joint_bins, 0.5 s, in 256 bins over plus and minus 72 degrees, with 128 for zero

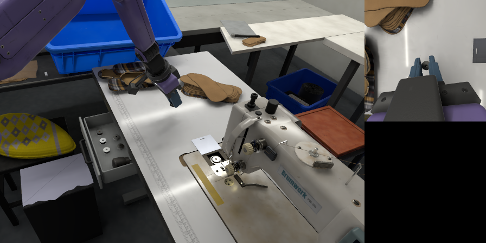R joints 42 -33 63 88 -72 13 96, 604 -214 155, 38 -28 -88, -59 -80 0, 19. Camera -45 -399 644, 74 17 -65, 30 -95 10

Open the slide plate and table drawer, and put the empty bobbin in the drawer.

145 82 120 145 113 139 171 0
